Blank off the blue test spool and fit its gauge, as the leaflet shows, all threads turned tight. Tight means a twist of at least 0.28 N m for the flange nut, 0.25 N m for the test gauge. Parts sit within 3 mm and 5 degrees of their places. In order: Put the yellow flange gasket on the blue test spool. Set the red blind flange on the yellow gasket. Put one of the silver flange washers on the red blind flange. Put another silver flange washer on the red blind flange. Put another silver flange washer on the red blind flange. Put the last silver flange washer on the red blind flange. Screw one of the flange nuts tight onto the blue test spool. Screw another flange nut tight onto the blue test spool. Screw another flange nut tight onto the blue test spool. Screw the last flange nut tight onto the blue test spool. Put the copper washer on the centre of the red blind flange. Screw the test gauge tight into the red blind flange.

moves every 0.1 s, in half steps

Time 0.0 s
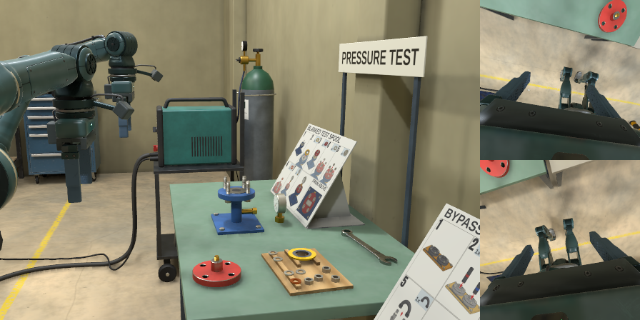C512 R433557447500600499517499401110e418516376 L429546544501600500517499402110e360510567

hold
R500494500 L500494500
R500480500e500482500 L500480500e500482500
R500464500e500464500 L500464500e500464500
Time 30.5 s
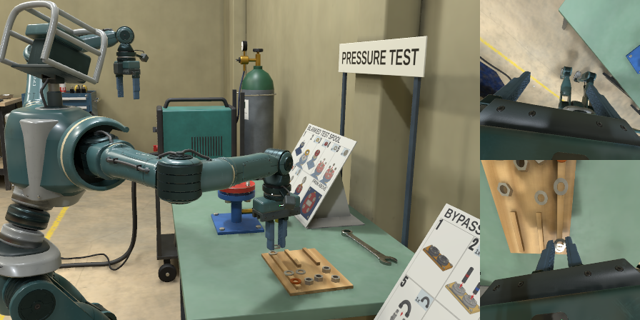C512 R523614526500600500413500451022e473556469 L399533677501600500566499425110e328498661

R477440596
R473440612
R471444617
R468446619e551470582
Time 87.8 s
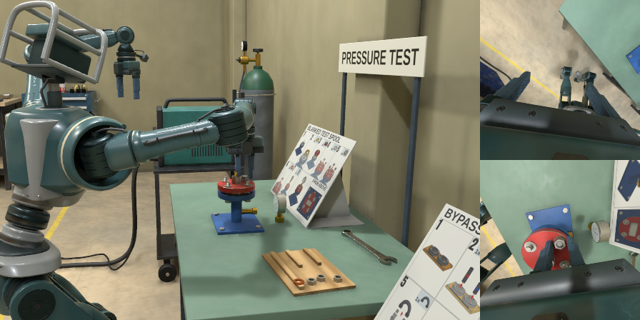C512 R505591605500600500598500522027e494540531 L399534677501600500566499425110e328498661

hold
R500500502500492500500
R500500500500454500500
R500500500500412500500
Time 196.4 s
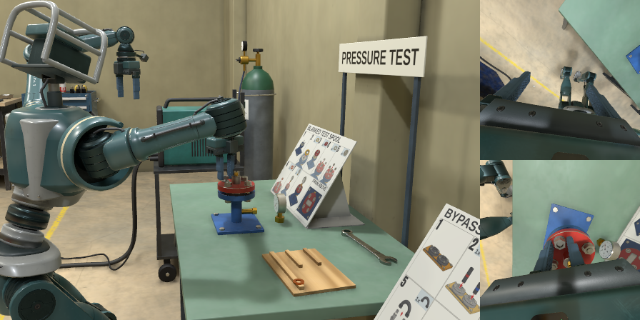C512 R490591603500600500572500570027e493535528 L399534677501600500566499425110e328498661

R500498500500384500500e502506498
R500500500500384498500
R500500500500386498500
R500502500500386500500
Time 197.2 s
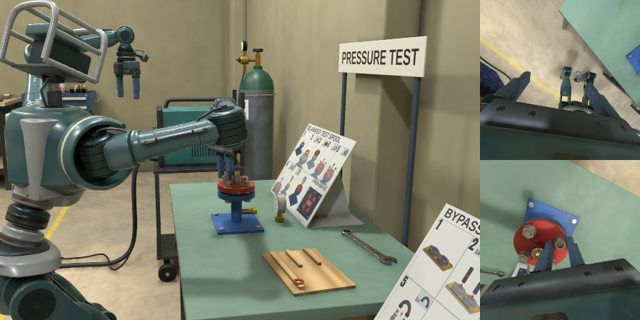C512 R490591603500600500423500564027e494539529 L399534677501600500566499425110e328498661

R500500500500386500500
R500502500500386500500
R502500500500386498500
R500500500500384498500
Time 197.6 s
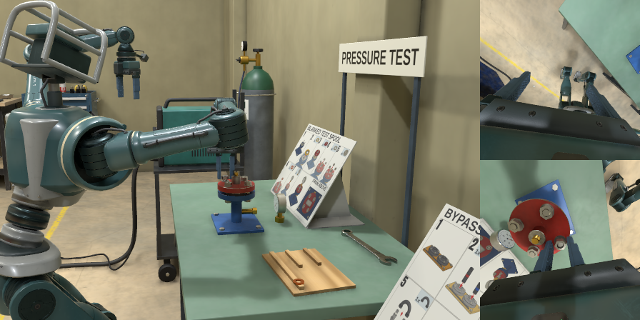C512 R490591603500600500401500486027e495541529 L399534677501600500566499425110e328498661

R500500500500386498500e500502496
R500500500500386500500
R500500500500386500500
R500500500500384500500
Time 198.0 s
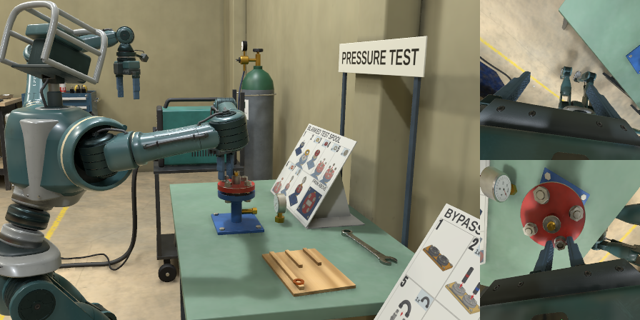C512 R490591603500600500443500418027e495542529 L399534677501600500566499425110e328498661

R500500500500384498500
R500500500500384498500
R500500500500384498500e500500498
R500500500500386500500
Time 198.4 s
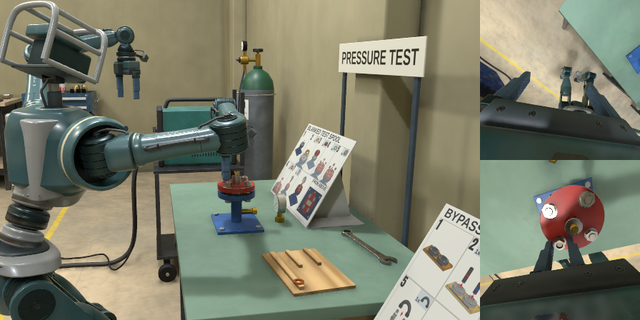C512 R490591603500600500524500403027e495544529 L399534677501600500566499425110e328498661

R500500500500390500500
R500502500500412500500
R500500500500438500500
R500500500500464498500
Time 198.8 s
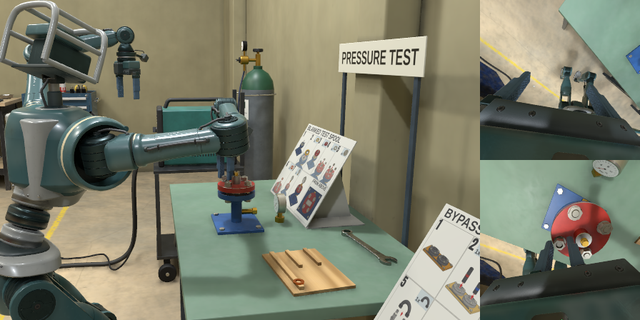C512 R490591603500600500578501437027e496545529 L399534677501600500566499425110e328498661

R500500500500480498500
hold
hold
hold
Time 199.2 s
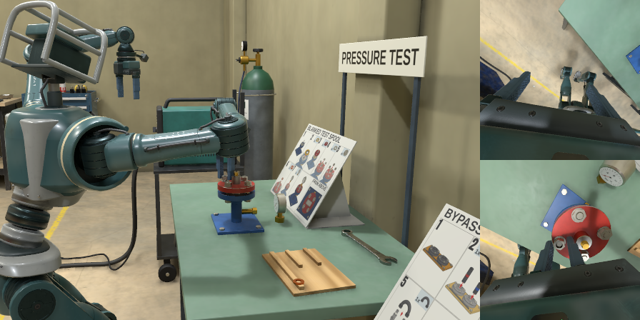C512 R490591603500600500583500444027e496546529 L399534677501600500566499425110e328498661

R500500500500500500483
hold
hold
hold
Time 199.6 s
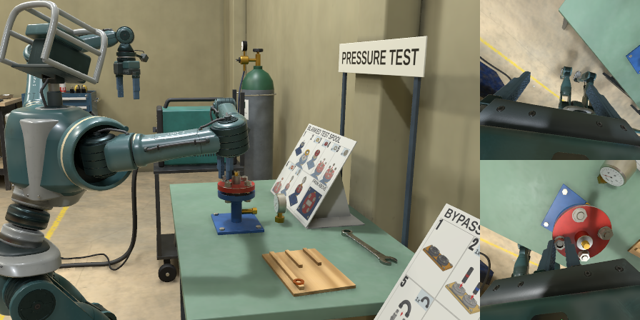C512 R490591603500600500583500444018e496546529 L399534677501600500566499425110e328498661

hold
hold
R502500498500524500500
R502500498500568502500
R502500498500600502500
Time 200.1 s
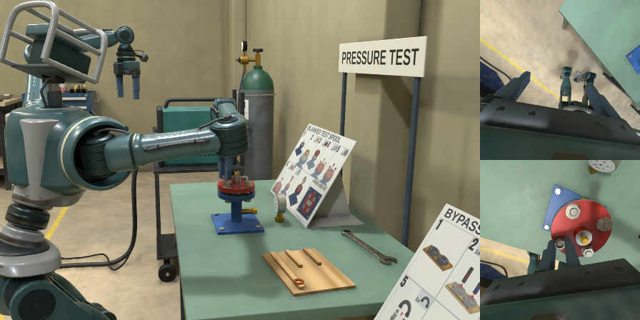C512 R490591603500600500562500422018e496545529 L399534678501600500566499425110e328498661

R502500498500612502500e498486496
R502500498500614502500
R502500498500614502500
R502500498500614502500
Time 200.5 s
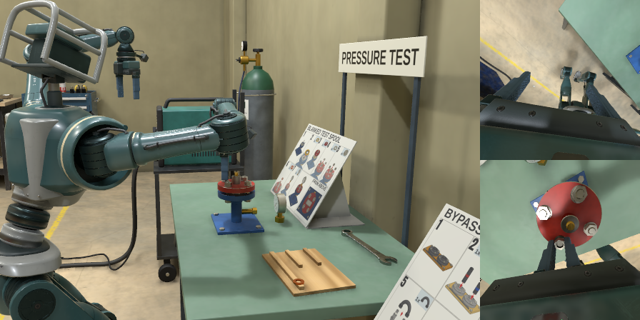C512 R490591603501600500486500401018e495543529 L399534678501600500566499425110e328498661

R502500498500614502500
R502500498500614502500
R502500498500614502500e498488498
R502500498500614502500
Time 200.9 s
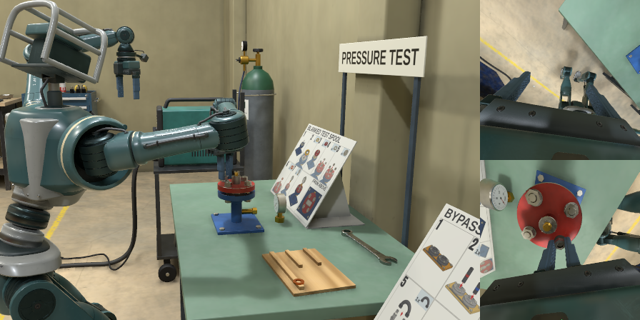C512 R490591603500600500418500442018e495542529 L399534677501600500566499425110e328498661

R502500498500614502500
R502500498500612502500
R502500498500616502500
R502500498500614502500e498490500
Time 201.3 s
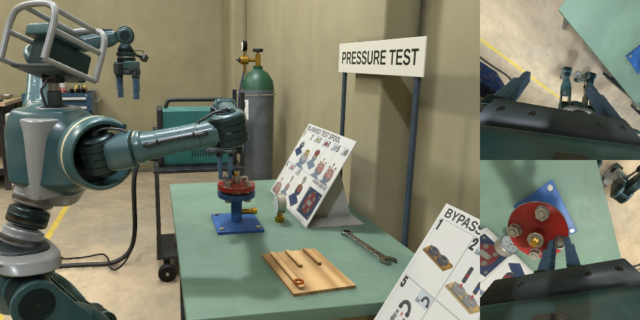C512 R490591603500600500402500520018e495541529 L399534678501600500566499425110e328498661

R502500498500616502500
R502500498500614502500
R500500498500614502500
R500500498500614502500e496484498
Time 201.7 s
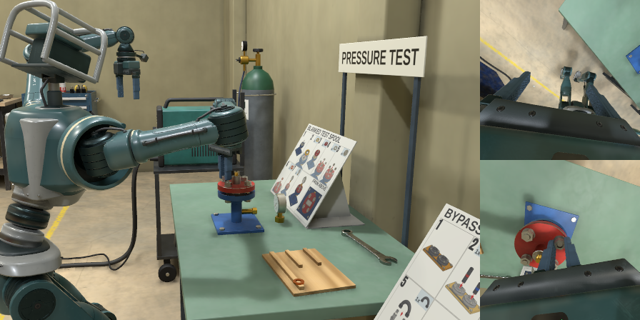C512 R490591603501600500447500585018e495539529 L399534678501600500566499425110e328498661

R500500498500616502500
R500500498500616502500
R500500498500614502500
R500500498500614502500
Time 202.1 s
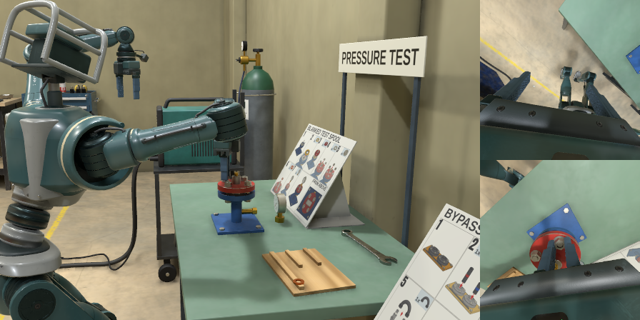C512 R490591603501600500526500597018e494536529 L399534678501600500566499425110e328498661

R500500498502612502500
R500500498502614502500e496486498
R500500498500612502500
R500500498500590502500
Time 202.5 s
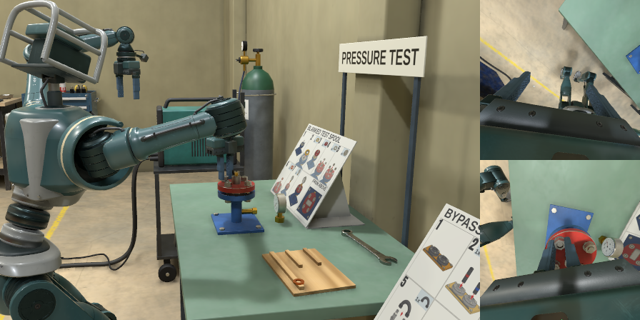C512 R490591603500600500587500549018e493534528 L399534678501600500566499425110e328498661

R500500498500546502500
hold
hold
R502500498500502502510
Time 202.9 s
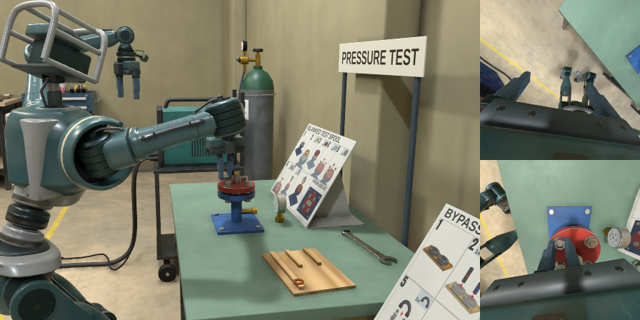C512 R490591603500600500592500539018e493534528 L399534678501600500566499425110e328498661

R500500498500502502509
R500500500500500500500
hold
R500500502500492500500
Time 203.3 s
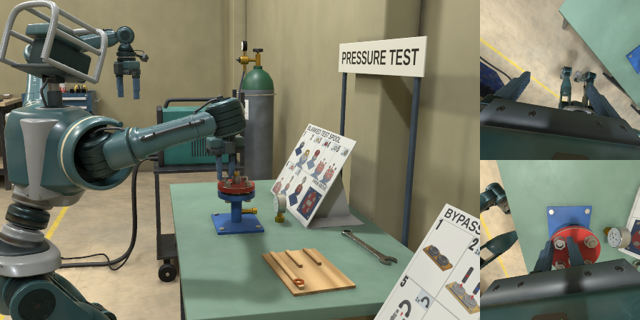C512 R490591603500600500592500539027e493534528 L399534677501600500566499425110e328498661

R500500500500454500500
R500500500500412500500
R500500500500388500500
R500500500500386498500e502506500
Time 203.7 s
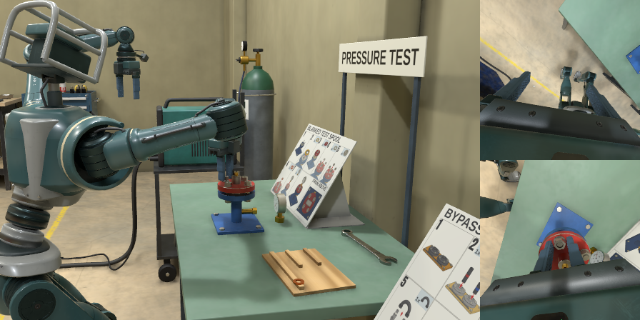C512 R490591603500600500552501586027e494536529 L399534677501600500566499425110e328498661

R500500500500386498500
R500500500500384498500
R500500498500386500500
R500500498500386500500
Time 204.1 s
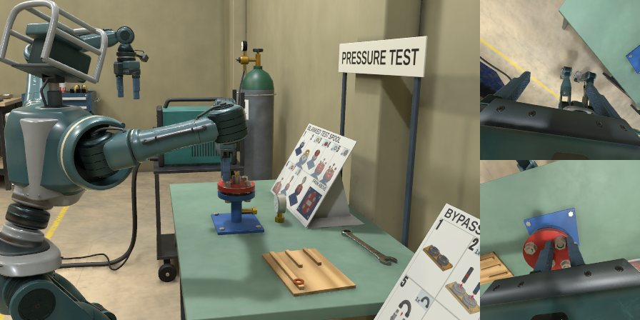C512 R490591603500600500471500596027e494538529 L399534677501600500566499425110e328498661

R502500500500386498500e500504500
R500500500500386498500
R500500500500384500500
R500500500500384500500
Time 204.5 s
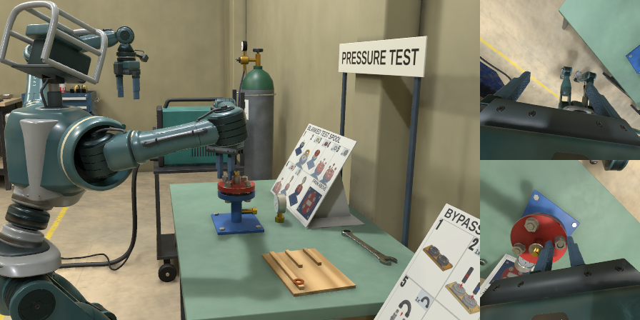C512 R490591603500600499410500543027e495539529 L399534677501600500566499425110e328498661

R500500500500386498500
R500500500500386498500
R500500500500386500500e502506502
R500500500500386500500
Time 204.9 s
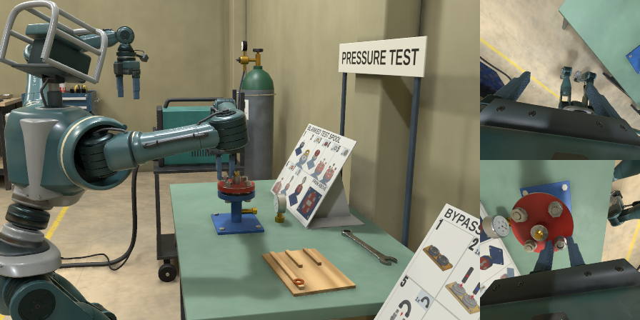C512 R490591603500600500407500463027e495542529 L399533677501600500566499425110e328498661

R500500500500384500500
R500502500500384498500
R500500502500386498500e500502500
R500500500500386500500
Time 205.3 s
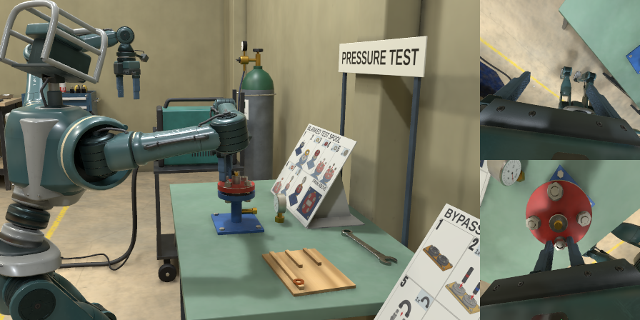C512 R490591603501600500466500406027e495543529 L399534677501600500566499425110e328498661

R500498500500384500500
R500500500500384500500
R500500500500384498500
R500500500500388498500e500502500
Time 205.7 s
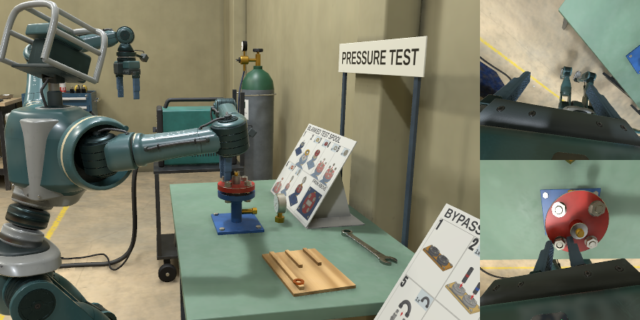C512 R490591603500600500547500412027e496545529 L399534677501600500566499425110e328498661

R500500500500414500500
R500500500500438500500
R500500500500462500500
R500500500500480500500
